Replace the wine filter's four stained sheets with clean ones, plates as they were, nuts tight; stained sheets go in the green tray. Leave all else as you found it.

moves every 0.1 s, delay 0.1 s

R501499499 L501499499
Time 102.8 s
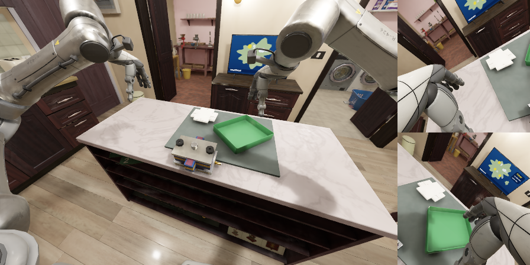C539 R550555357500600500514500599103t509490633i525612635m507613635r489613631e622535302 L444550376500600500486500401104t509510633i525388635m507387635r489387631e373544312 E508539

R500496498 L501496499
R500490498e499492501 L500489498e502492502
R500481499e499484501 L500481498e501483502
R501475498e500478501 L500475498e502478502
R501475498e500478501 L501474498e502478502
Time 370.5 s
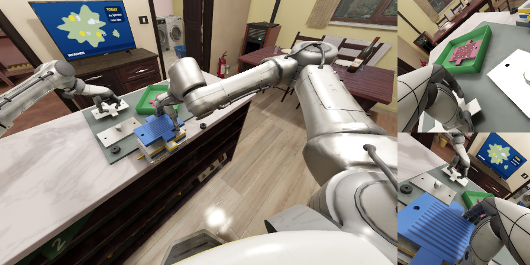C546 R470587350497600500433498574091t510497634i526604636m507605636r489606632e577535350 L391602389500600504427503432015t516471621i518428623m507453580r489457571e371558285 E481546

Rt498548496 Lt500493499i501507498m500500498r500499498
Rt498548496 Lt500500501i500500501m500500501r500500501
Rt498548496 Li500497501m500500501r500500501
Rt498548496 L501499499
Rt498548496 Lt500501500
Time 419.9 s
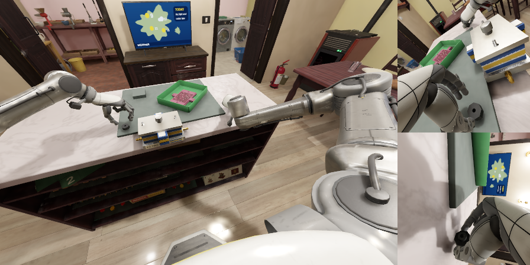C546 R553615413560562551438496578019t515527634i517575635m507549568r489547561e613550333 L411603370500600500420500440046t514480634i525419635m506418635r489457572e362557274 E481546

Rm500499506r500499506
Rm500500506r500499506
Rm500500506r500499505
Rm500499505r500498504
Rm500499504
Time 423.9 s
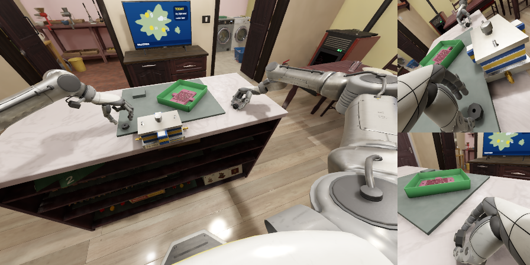C546 R556613414451580466443500582020t514525634i517576635m507547580r489543571e616549331 L411602370500600500420500440046t514480634i525419635m506418635r489457572e362557274 E481546

Ri499496500
Rt500503500i500497500
Rt500499500i501500500
Rt501514497i503484496m500500499r500500499
Rt503529491i505470489m500500496r500500497
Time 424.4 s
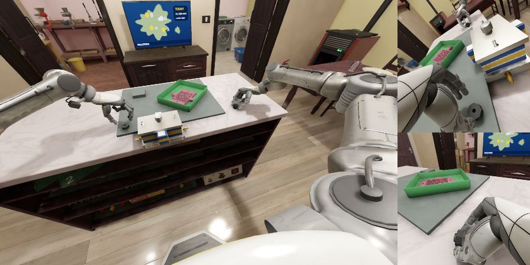C546 R556613414451580466443500582017t515527634i517573635m507547580r489543571e616549331 L411602370500600500420500440046t514480634i525419635m506418635r489457572e362557274 E481546

Rt504537485i506465484
Rt504534487i504469486m500500497r500500497
R499498499t504532489i504470488m500500497r500500497
R499498499500501500500t503528491i504473490m500500497r500500497
Rt502523493i504479493m500500497r500501497
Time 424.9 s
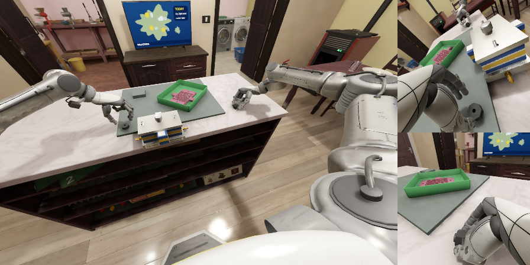C546 R556613415451580466443500582014t515528634i516570635m507547574r489543566e616549331 L411602370500600500420500440046t514480634i525419635m506418635r489457572e362557274 E481546

Rt502517496i503485496m500500497r500501497
Rt501512497i502489497m500500497r500501497
Rt501509498i501492498m500500497
Rt501508498i500493498m500501497r500501498
Rt501510498i501490498
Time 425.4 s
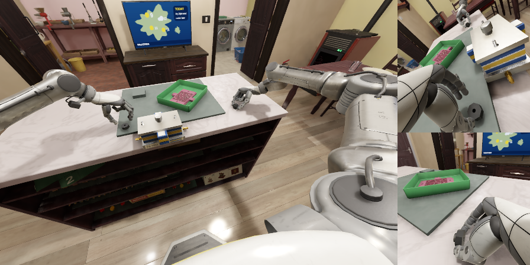C546 R556613415450580466444500583015t515528634i517572635m507548569r489545562e616549331 L411602370500600500420500440046t514480634i525419635m506418635r489457572e362557274 E481546

Rt502515497i502485496r500502499
Rt502517496i503482495
Rt502517496i502483495
R499498498t502515496i502485496
Rt502514496i502486496
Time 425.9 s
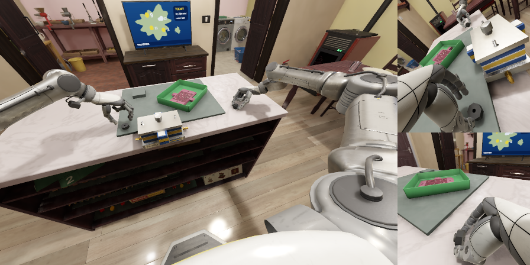C546 R556613415450580466444500583015t515528634i516571635m507548568r489547560e616549330 L411602370500600500420500440046t514480634i525419635m506418635r489457572e362557274 E481546

Rt501512497i502488497
hold
Rt502512497
R499498499
R499496499501499498500
R499493498503499497500
R498492498504500496500t502514497i502487496
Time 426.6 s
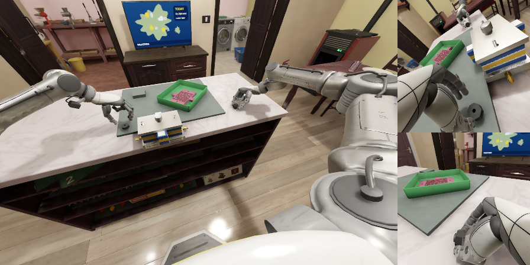C546 R555613415451580466443500582015t515528634i516571635m507548568r489547560e616548330 L411602370500600500420500440046t514480634i525419635m506418635r489457572e362557274 E481546

R499493498504500495500
R498495497506500493500
R498497497508500490500t502516496i502485496
R497497497510500487500t502517495i502484495
R496497497511500485500t502517495
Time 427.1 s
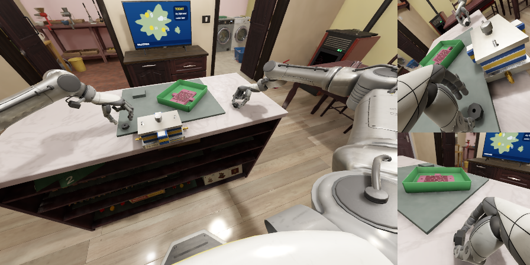C546 R555611414461588474443499582015t515528634i516571635m507548568r489547560e618543328 L411602370500600500420500440046t514480634i525419635m506418635r489457572e362557274 E481546

R496497497512500484500t502517495
R496498496513500485500t502518495i503483495
R497498496513500485500t502519495i503482495
R497499496513500484500t502519495
R497499497512500484500t503519495
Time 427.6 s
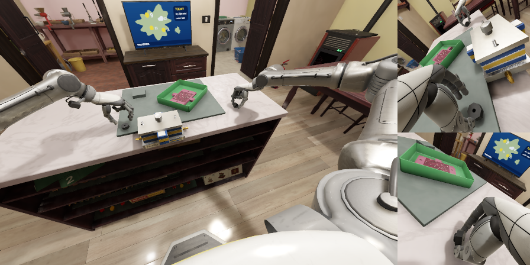C546 R555611414487599494443497582015t515528634i516571635m507548568r489547560e620534325 L411602370500600500420500440046t514480634i525419635m506418635r489457572e362557274 E481546

R496499497512500485500t502518495
R496499497513500485500t502517496
R497500497513500484500t502517496i502483495e497506504
R497500497513500484500t502516496i502484495
R496500497513499485500t502516496i502485496
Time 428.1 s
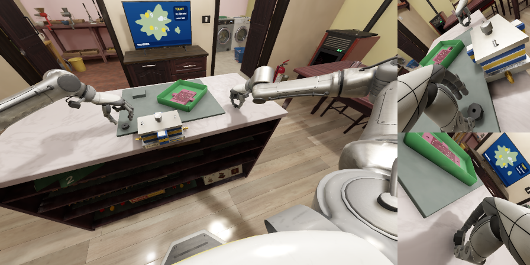C546 R554611414516597516442496581015t515528634i516571635m507548568r489547560e621535324 L411602370500600500420500440046t514480634i525419635m506418635r489457572e362557274 E481546

R496499497513499485500t502515496i502486496
R497500497512500485500t502514496
R497500498512500484500t502513497i502487497
R497501497512500484500
R497501497512500484500t502515496i502486496
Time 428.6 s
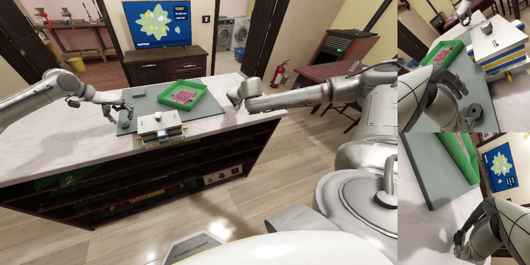C546 R554610414541583537440494580015t515528634i516571635m507548568r489547560e618539328 L411601370500600500420500440046t514480634i525419635m506418635r489457572e362557274 E481546

R498502497512500485500e486510513
R498502498510500487500t502513497i502487496
R498501498507500491500
R499500498504500495500t502514496i502486496
Rt502516496i502484496
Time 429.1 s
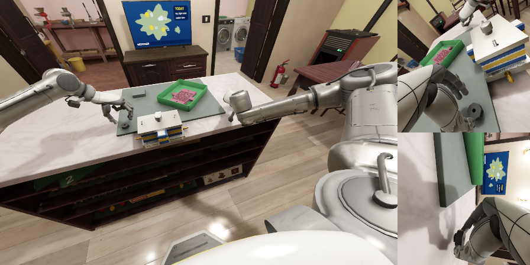C546 R554611414559563551439494579015t515528634i516571635m507548568r489547560e613544333 L411601370500600500420500440046t514480634i525419635m506418635r489457572e362557274 E481546

R500499499t503518495i503483495
Rt502518495i503482495
Rt502518496i503483495
Rt502517496
R500499499t502517496
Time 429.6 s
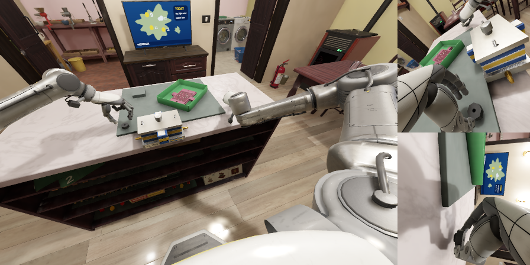C546 R554611414560562551438494579015t515528634i516571635m507548568r489547560e613544333 L411601370500600500420500440046t514480634i525419635m506418635r489457572e362557274 E481546

R501499499t502515496i502485496
Rt502514496i502486496
R500499499
Rt502513497i501487497
Rt502514497i501486496
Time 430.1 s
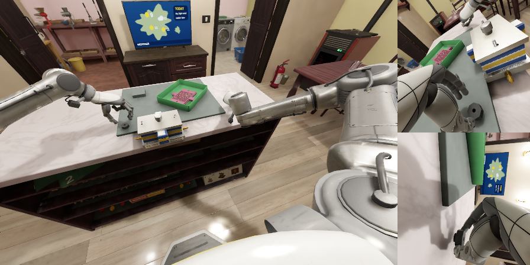C546 R554611414560562551438494579015t515528634i517572635m507548568r489547560e613544333 L411601370500600500420500440046t514480634i525419635m506418635r489457572e362557274 E481546

R500500499t502516496i502484495
R500503499t502515497i502485496
R500505498i502486496
R500506498t502514496
R500505498501501500500t501507498i501493498
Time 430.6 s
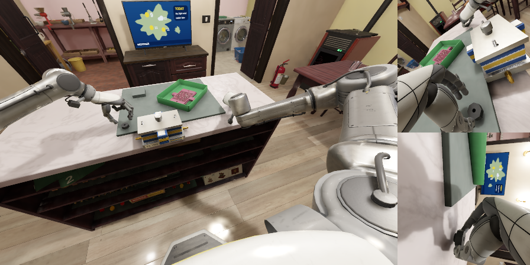C546 R554612414560562551438494579015t515528634i516571635m507548568r489547560e613545333 L411601370500600500420500440046t514480634i525419635m506418635r489457572e362557274 E481546

Rt500500499i500499500
Rt500499500i500501500
hold
Rt500499500
Ri500501500
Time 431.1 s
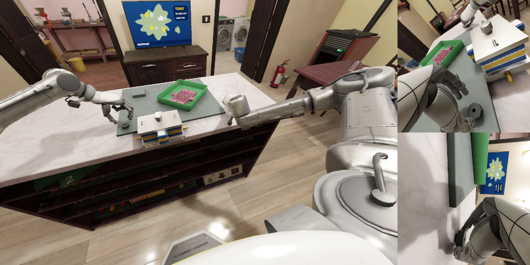C546 R554614413560561551439493579018t515526634i516573635m507548568r489547560e613546334 L411601370500600500420500440046t514480634i525419635m506418635r489457572e362557274 E481546

Rt499495500i500505500m500500501
Rt499494500i500507500m500499506r500498505
Rt499496500r500497507
Rm499500507r500497507
Rm499500506r500499506
Rm500500505
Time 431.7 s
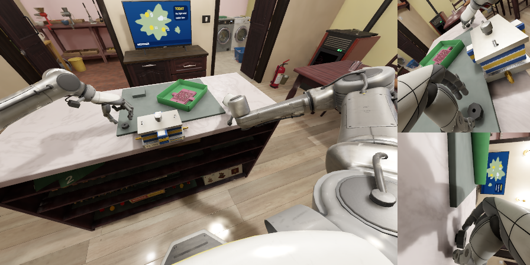C546 R554614413560561551439493579027t514521634i516580635m507547574r489544567e613547333 L411601370500600500420500440046t514480634i525419635m506418635r489457572e362557274 E481546

hold
Rm500500502r500500501
R500495499t500499500i500501500
R500488499
R500484499499500500500
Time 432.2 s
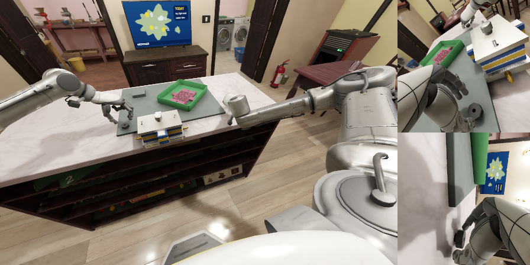C546 R554613413560561551439493579028t514520634i516581635m507547580r489543571e613546333 L411601370500600500420500440046t514480634i525419635m506418635r489457572e362557274 E481546

R500485499498499502500
R500488499496499505500
R501492500492500509500
R502494501490500512500
R502494500489499513500
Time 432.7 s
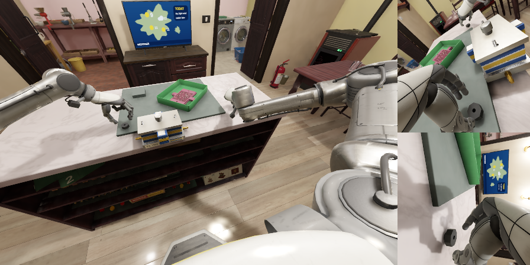C546 R554608414554571546439495579028t514520634i516582635m507547580r489543571e615542331 L411601370500600500420500440046t514480634i525419635m506418635r489457572e362557274 E481546

R502493500488499514500
R502493501487499514500
R502494501488500514500e504488494
R502494501488500514500e502486495
R503495501488499514500
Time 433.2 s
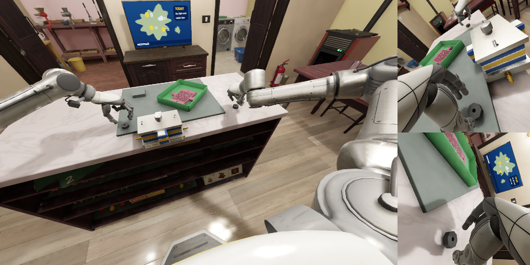C546 R554606414533590529439497579028t514520634i516582635m507547580r489543571e619535326 L411601370500600500420500440046t514480634i525419635m506418635r489457572e362557274 E481546

R503494501488499514500
R503495500488500514500
R502495501488499514500
R502495501489499512500
R501495500490500510500
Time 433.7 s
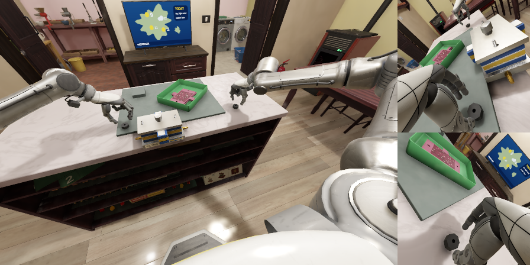C546 R555604414508599508438499579028t514520634i516582635m507547580r489543571e620530324 L411601370500600500420500440046t514480634i525419635m506418635r489457572e362557274 E481546

R500497499493500507500
hold
hold
hold
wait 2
R499499498
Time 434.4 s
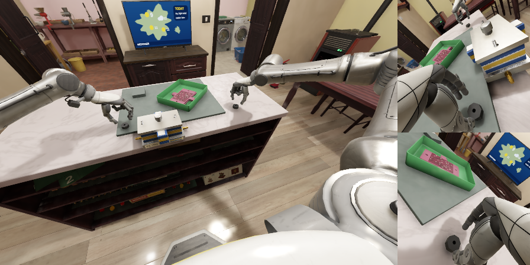C546 R555604414500600500438500579028t514520634i516582635m507547580r489543571e619529324 L411601370500600500420500440046t514480634i525419635m506418635r489457572e362557274 E481546

hold
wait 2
Rt500499501i501501501m500500501
Rt499493502i501509502m499501512
Rt497483502i504519502m498514536
Rt496476499i507524499m499545549
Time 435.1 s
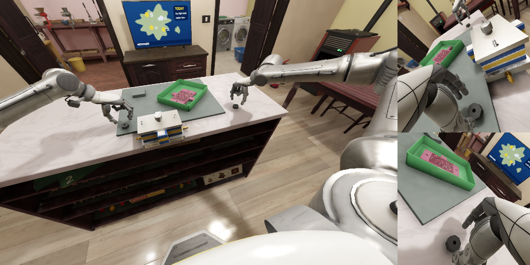C546 R555604414500600500438500579037t513515635i517589637m506547589r489543571e619529324 L411601370500600500420500440046t514480634i525419635m506418635r489457572e362557274 E481546

Rt497479497i506518497m499559538
Ri505510497m502546516
Ri503506498m502524502
hold
hold
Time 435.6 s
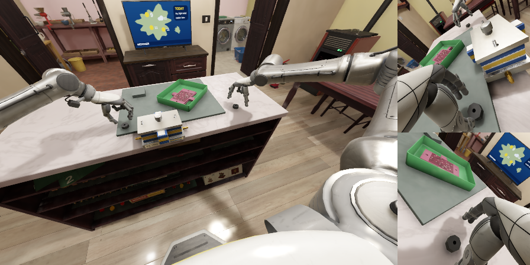C546 R555604414500600500438500579102t509490633i525608636m507611636r489543571e619529324 L411601370500600500420500440046t514480634i525419635m506418635r489457572e362557274 E481546

R499500499t501506501i500502499m500496500 L499501498
R499502499t501510501i500498499m500492500 L499503498
R500503499t502511501i500495499m500489500 L499503498
R500503498t502510500i501494499m500489500 L500503498
R500503498t502510500i501493499m500489500 L499503498
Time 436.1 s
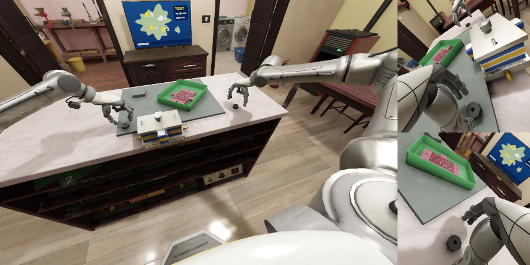C546 R555605414500600500438500579084t511501634i525603636m507602635r489543571e619529324 L411603370500600500420500440046t514480634i525419635m506418635r489457572e362557274 E481546

R500504498t502510500i500492500m500490500 L499503498
R500504499500501500500t502510500i500490500m500490500 L499503498
R499503499t502510500i500490500m500490500 L499503498
R499503499t501509500i500489500m500494500 L499503498
R500503499t500502500i500494500m500495500 L499503497
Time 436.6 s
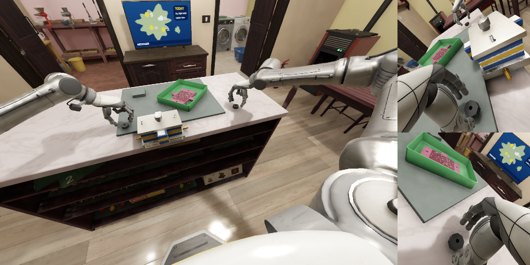C546 R555607414500600500439500579053t513517634i526588636m507585636r489543571e619530325 L411605370500600500420500440046t514480634i525419635m506418635r489457572e362558273 E481546

R500503499t500502500i500495500m500496500 L500504498
R500503499t500502499m500497499 L500504499
R500503499t501515497i499492499m500493498r500500498 L500503499
R500503498t500501500i500498500m500499500r500500501 L499503499
R500503498t500506500i500496500m500497500r500500499 L499503498
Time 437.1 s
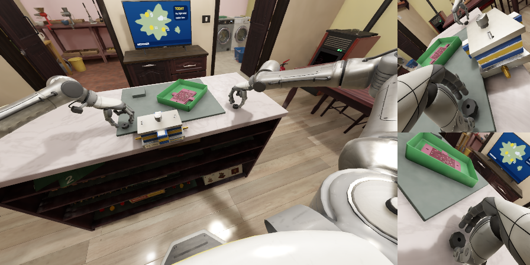C546 R555610414500600500439500579034t515527633i525578635m507578634r489543570e619531325 L411607369500600500420500440046t514480634i525419635m506418635r489457572e362559273 E481546

R500503498t499494501i500502500m500503501r500500501 L500503498
R499503499i500502500 L500503499
R499503499500501500500 L500504499
R500502499 L499504499
R500502499 L500503499t500499500i500501500m500501500
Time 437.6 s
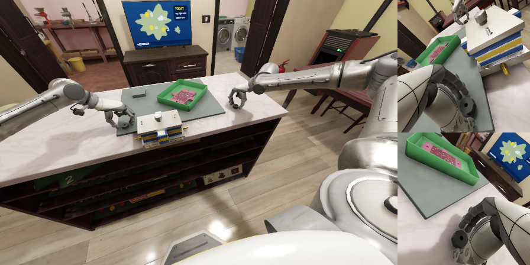C546 R555612414500600500440500580041t514522634i525580635m507580635r489543571e619532325 L411609369500600500420500440046t514480634i525419635m506418635r489457572e362561273 E481546

L500501498t501495500i500504500m500504500
R499501498t500501500i500498500m500498500 L500500498t501492500i500508500m500508500
Rt501504500i500495500m500495500 L499500499500501500500t501494500
Lt501490498i500504499m500504499r500500498
Rt501504500i500495500m500495500 L500499499t500501500i501500500m500500501r500500499
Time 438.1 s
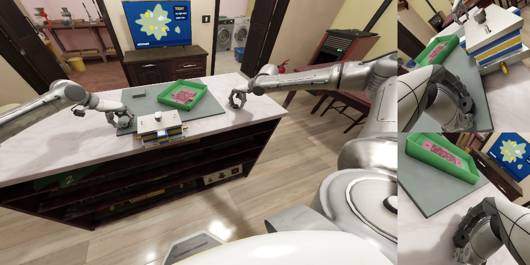C546 R555613414500600500440500580036t514524634i525577635m507577635r489543571e619533326 L411610369500600500419500441031t515473634i525426635m506426635r489457572e362561273 E481546

Ri500495500m500495500 Lt499503501i500499501m500503501
R500499499t500503501 Lt501488497i499507499m500506498
Rt500499500i500499500m501500500 Lt503468489i498516495m500515493r500500497
Rt501516496i499493498m500494497r500500498 Lt504463486i498519494m499517493
Rt503530489i498486495m499487494r500500497 Lt502474491i498515496m499512496r500500497
